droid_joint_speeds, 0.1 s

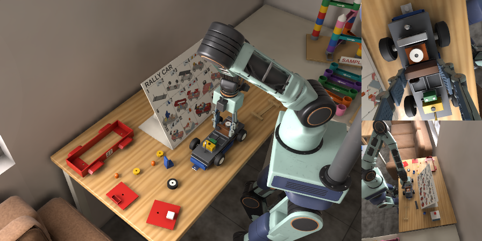R joints -28 50 -61 143 83 42 12, 283 -132 85, 0 0 -100, -92 40 0, 61. Torso joints 407. Base. Camera 192 845 1138, 18 -66 -73, -96 -28 1

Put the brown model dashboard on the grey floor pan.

[0.04, 0.03, 0.05, 0.00, 0.07, -0.01, -0.05, 0.60, 0.000, 0.000, 0.000, 0.00]
